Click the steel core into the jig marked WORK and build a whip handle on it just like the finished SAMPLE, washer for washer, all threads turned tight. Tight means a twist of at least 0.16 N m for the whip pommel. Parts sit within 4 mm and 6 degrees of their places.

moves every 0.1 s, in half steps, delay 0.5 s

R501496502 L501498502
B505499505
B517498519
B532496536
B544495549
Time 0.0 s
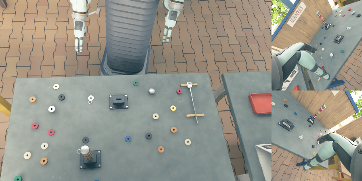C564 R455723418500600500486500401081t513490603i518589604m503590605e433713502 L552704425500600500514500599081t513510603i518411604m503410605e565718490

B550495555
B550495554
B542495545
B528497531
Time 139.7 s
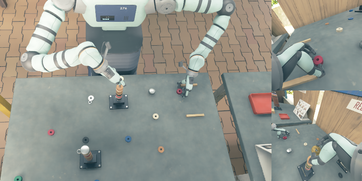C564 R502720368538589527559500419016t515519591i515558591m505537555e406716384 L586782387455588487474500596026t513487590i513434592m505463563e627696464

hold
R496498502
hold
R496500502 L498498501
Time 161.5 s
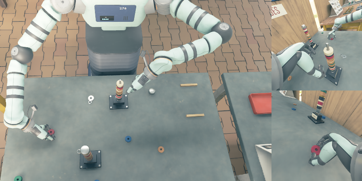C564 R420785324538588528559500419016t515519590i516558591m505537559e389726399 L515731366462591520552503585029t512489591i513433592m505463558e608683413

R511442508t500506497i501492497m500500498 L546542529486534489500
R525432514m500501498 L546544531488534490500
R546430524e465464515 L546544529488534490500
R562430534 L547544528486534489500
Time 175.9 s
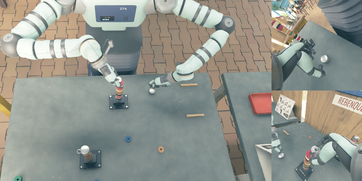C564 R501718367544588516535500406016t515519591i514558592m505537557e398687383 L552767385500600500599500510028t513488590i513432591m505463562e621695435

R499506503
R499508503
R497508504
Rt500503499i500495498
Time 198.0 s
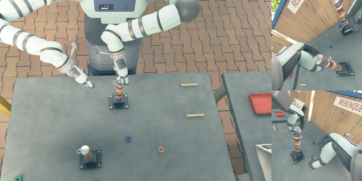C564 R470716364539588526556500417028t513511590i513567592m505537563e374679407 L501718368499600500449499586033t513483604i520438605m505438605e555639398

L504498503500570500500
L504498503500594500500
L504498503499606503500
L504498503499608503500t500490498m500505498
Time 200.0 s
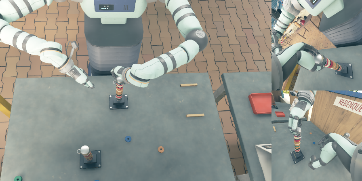C564 R469716364539588526556500417028t513511590i513567592m505537563e374679407 L501718368499600501572501431031t513482604i520438605m506438605e574676394

L504498504500466500500t500501500i500499500m500499500
L504498504500442500500t501501500i500498500m500499500
L504498504500418500500t501502500i500498500m500498500e557484525
L504498503500402500500t501502500i500497500m500498500
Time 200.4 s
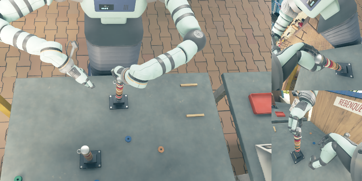C564 R469716364539588526556500417028t513511590i513567592m505537563e374679407 L501718368500600500572501431031t512482604i520438605m506438605e574676394

L502496504498396501500t500503500i500497500m500498500
L499496503498394501500t500502500
L499496503499396503500m500499499
L500496504499398503500t500501500m500500499
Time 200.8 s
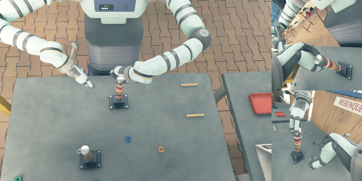C564 R470716364539588526556500417028t513511590i513567592m505537563e374679407 L502718368500600500593500464035t512483604i520436606m506436606e583674398

L498494505499398503500i500501500
L496494504499396503500m500501500
L497496504499394503500
L497494504498394501500
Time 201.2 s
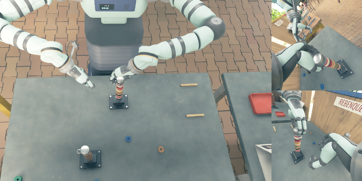C564 R470716364539588526556500417028t513511590i513567592m505537563e374679407 L502719368501600500591499540040t512486604i520433606m506434605e590662403

L496494502497394499500t501501500
L498496501497396499500t501498500i500503500m500502500
L499496503497412499500i500502500m500501500
L502494504497432499500t500493499i499504499m500503499
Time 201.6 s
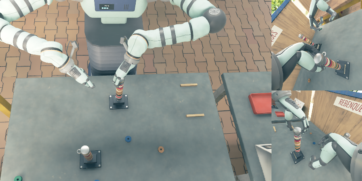C564 R470716364539588526556500417028t513511590i513567592m505537563e374679407 L502719368500600502537498593040t512486604i520434606m506434605e581652401

L502494504497460499500t500499500i500501500m500500501
Lt500496500i500503500m500502500
L504498503500498500500t501492499i500505500m500503500
Lt501488498i499506499m500505499
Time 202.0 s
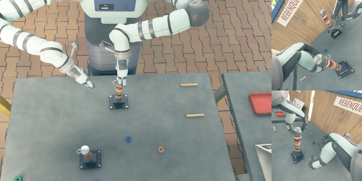C564 R469716364539588526556500417028t513511590i513567592m505537563e374679407 L501718368500600501459499591037t513485604i520436606m506436605e560641398

hold
L501498502500502500500t501487498i499507499m499506499
L503498501500518500500
L504498503500540500500
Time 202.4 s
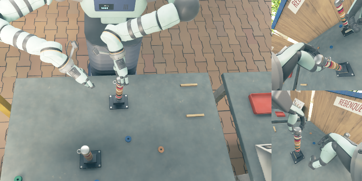C564 R470716364539588526556500417028t513511590i513567592m505537563e374679407 L501718368500600500449500586033t513483604i520438605m506437605e554638399

L504498503501570502500m500505499
L504498503501594502500t500489498m501504499
L504500503499604503500t499491498i500506499m501503499
L502500504499606503500t499492498i500505499
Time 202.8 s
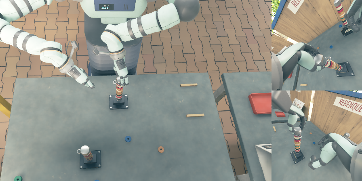C564 R469716364539588526556500417028t513511590i513567592m505537563e374679407 L501718368500600500454500589031t513482605i520439605m505439605e556639399

L502498504500606500500t499493498m500502499
L502500504500608500500m500503499
L504500503501606502500t500491499i499507499m500505499
L504498503502604504500t500489498i499508498m500506498
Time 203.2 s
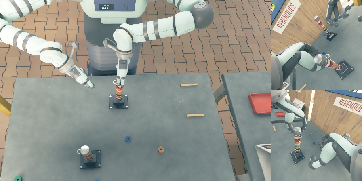C564 R470716364539588526556500417028t513511590i513567592m505537563e374679407 L501718368500600501516499599031t513482605i520439606m505439605e576650399

L503498501502604504500t501489498
L503498501501604502500
L504498503501606502500m500506499
L502498504501606502500
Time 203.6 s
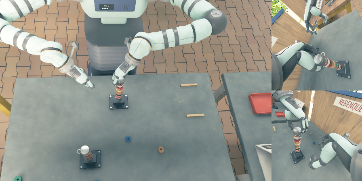C564 R469716364539588526556500417028t513511590i513567592m505537563e374679407 L502718368502600500582498557031t512482604i521438606m506437605e589659403

L501498502501596502500
L502498504501578502500t501492498i499507499
L502498504500546500500t500496500i500503500m500502500
L502498504499510498500t500499500i500499500m500499500
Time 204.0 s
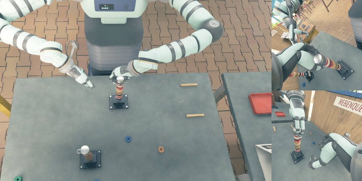C564 R469716364539588526556500417028t513511590i513567592m505537563e374679407 L502718368501600500596499472031t512481604i520438605m505437605e586671399

L504498503499476498500t500501500i500498500m500498500
L504498503500448500500t500501500i500497500m500497500e538492514
L502498504500424500500t500502500i500497500m500497500
L502496504500404500500
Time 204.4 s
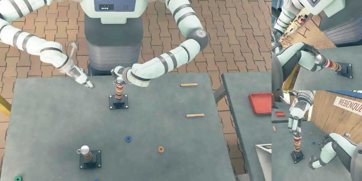C564 R469716364539588526556500417028t513511590i513567592m505537563e374679407 L502718368499600500573501432031t512482604i520438605m506438605e575675394

L502496504501396502500t500503500m500499500
L502496504499394503500t501503500m500501500
L500496504499396503500
L498494505499400503500
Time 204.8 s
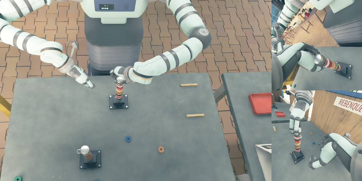C564 R470716364539588526556500417028t513511590i513567592m505537563e374679407 L502719368501600500595499470037t512484604i521435605m506434605e582673397

L497496504500400500500i499501500
L497496504500396500500
L498494501498394501500
L498494501496394502500e414446480
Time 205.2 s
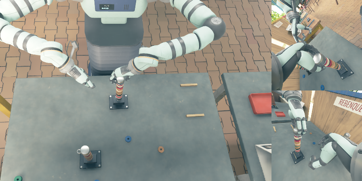C564 R470716365539588526556500417028t513511590i513567592m505537563e374679407 L502719368501600500593499538040t512486604i521434605m506434605e590661403

L498496501497394499500
L499496503499394498500
L499494503499408498500
L501494502498430496500
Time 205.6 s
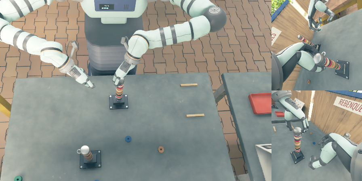C564 R470716364539588526556500417028t513511590i513567592m505537563e374679407 L502719368500600502540498592040t513487604i520434605m506434605e582651401

L501496502499456498500
hold
L504496503499496498500
hold
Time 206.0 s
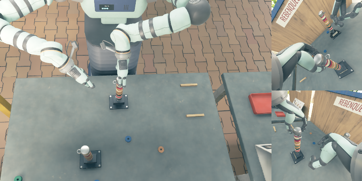C564 R469716364539588526556500417028t513511590i513567592m505537563e374679407 L501719368499600501467499594040t513487604i520435605m506434605e560639399

Lt500499500i500501500m500501500
Lt500498500
L501498502t500493499i500503499m500503499
Lt500497500i500503500m500503500
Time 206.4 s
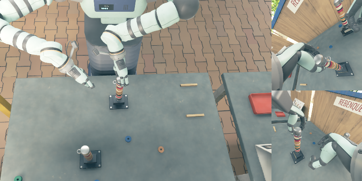C564 R470716364539588526556500417028t513511590i513567592m505537563e374679407 L501718368500600500449500586040t513487604i520435605m506434605e553636400

Lt500497500i500502500m500502500
Lt501493499i500503500m500503500
Lt501488498i500505499m500505499
Lt501489498
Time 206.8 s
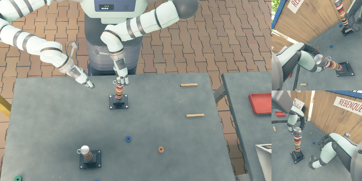C564 R469716364539588526556500417028t513511590i513567592m505537563e374679407 L501718368500600500449500586036t513485604i520436605m506436605e552636400

Lt501488498i500506499m500506499
L503496501498516501500
L503496501498536501500
L504498503500562500500
L502498504501588502500
L504498503501604502500
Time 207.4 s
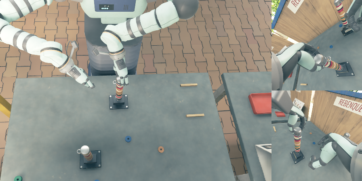C564 R469716364539588526556500417028t513511590i513567592m505537563e374679407 L501719368500600500450500587031t513482604i520439605m506439605e552636400

L504498503500608500500
L502498504500608500500
L502498504501608502500t499490498
L504498503501606502500m500505498
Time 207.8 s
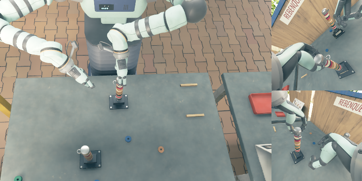C564 R470716364539588526556500417028t513511590i513567592m505537563e374679407 L501719368500600501502499600031t513482604i520439605m505439605e567643399

L504498503500602504500e530564503
L503498501502602504500i499506499
L503498501501606502500
L502498504501608502500
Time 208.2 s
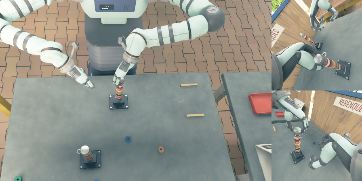C564 R470716364539588526556500417028t513511590i513567592m505537563e374679407 L502719368502600501574499568031t513481604i521438605m505438605e586654403

L502498504501606502500t500490498i499507499m500507498
L502498504501598502500
L502498504501584502500
L502498504500552500500t500495499i500503499m500503499
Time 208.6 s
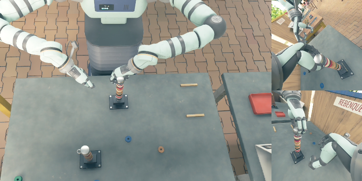C564 R469716364539588526556500417028t513511590i513567592m505537563e374679407 L502719368501600499600499496031t513481604i520438605m505438605e589668401

Lt501500500i500499500m500499500
L502498504501482497500t500501500i500498500
L504498503502452499500t500501500i500498500m500498500
L504498503500428500500t500502500i500497500m500497500
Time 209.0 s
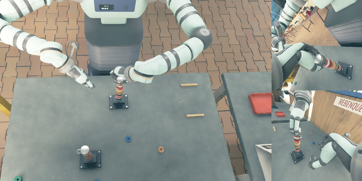C564 R469716364539588526556500417028t513511590i513567592m505537563e374679407 L502719368499600500578501438031t512481604i520438605m505438605e577675395

L502496504500408500500t500502500i500497500m500497500e562474530
L502496504498398501500i500498500
L502496504498396501500t500503500i500501500
L500496504499396503500i500501500m500501500
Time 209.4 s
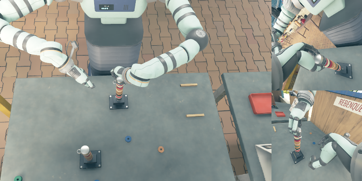C564 R470716364539588526556500417028t513511590i513567592m505537563e374679407 L502719368500600501587500451035t512483604i520436605m505436605e578675395

L499496503499398503500t501502500
L497496504501398502500
L497496504500396500500
L499494503498396501500
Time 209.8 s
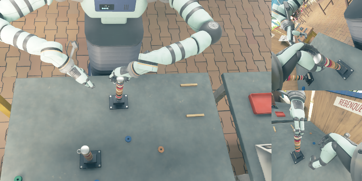C564 R470716364539588526556500417028t513511590i513567592m505537563e374679407 L502719368501600500599499514039t512485604i520434605m505433605e589666402

L498494501496394502500
L498496501497394499500
L499496503499396498500
L499494503499406498500t500499500
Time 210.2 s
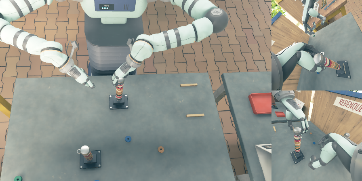C564 R470716364539588526556500417028t513511590i513567592m505537563e374679407 L502719368501600502560498580040t513487604i520435605m505434605e586654402

L501494502498424496500t500495500i499502500m500502500
L501496502498450496500t500498500i500502500
L503496501497478499500t500498500i500501500m500501500
Lt500493499i500503500m500503499
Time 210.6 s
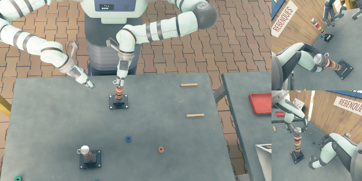C564 R470716364539588526556500417028t513511590i513567592m505537563e374679407 L502719368499600501486499599040t513487604i520435605m505434605e567644398

L504496503500500500500t501488498i499505500m500505499
Lt501490498
Lt500489498i499504499m500504499
L501498502500510500500
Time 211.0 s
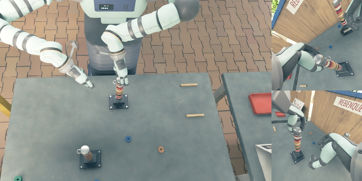C564 R469716364539588526556500417028t513511590i513567592m505537563e374679407 L501719368500600500449500586036t513485604i520436605m505436605e554638399

L503498501500530500500t501488498i500506499m500505499
L504498503500558500500
L504498503500586500500
L504498503501600502500
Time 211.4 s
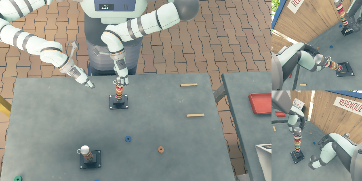C564 R469716364539588526556500417028t513511590i513567592m505537563e374679407 L501719368500600500449500586032t513483604i520438605m505439605e554638399

L504498503501606502500
L502498504499608503500
L502498504499608503500
L502500504501606502500t499489498
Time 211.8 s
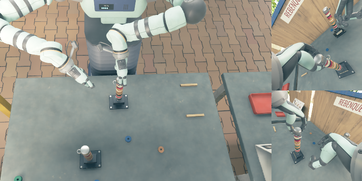C564 R469716364539588526556500417028t513511590i513567592m505537563e374679407 L501719368500600500488500599031t513482604i520438605m505439605e567644398

L502498504501604502500e530550505
L503498501499604503500
L503498501501606502500
L504498503501606502500
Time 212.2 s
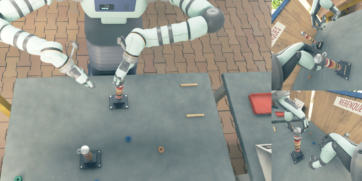C564 R470716364539588526556500417028t513511590i513567592m505537563e374679407 L502719368501600500563499577031t514481604i520438605m505439605e586655402

L502498504501606502500t499491498
L502498504503600501500t499492498
L502498504501588502500
L502498504500562500500
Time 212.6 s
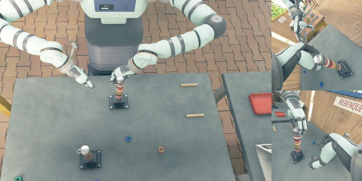C564 R469716364539588526556500417028t513511590i513567592m505537563e374679407 L502719368501600500600499510031t513481604i520437605m505438605e589667402

L502498504499530498500t501491498
hold
Lt502489498
hold
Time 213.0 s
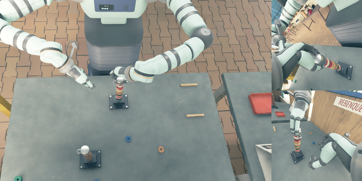C564 R469716364539588526556500417028t513511590i513567592m505537563e374679407 L502719368499600500580501440031t512481604i520438605m505438605e577675395

L504498503500498500500t501494499i499503499m500503499
L504498503500494500500t500499500i500501500m500501500
L502498504500482500500t500501500i500499500m500499500
L502498504500462500500t500502500i500498500m500498500
L504498503500440500500t500502500i500498500m500498500
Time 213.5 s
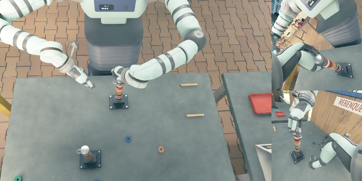C564 R470716364539588526556500417028t513511590i513567592m505537563e374679407 L502719368500600500571500430031t512482604i520439605m505438605e574675394

L504498503500420500500t501502500i500497500m500497500
L502496504500408500500t500502500e557470530
L502496504498404501500
L502496504498404501500t500502500
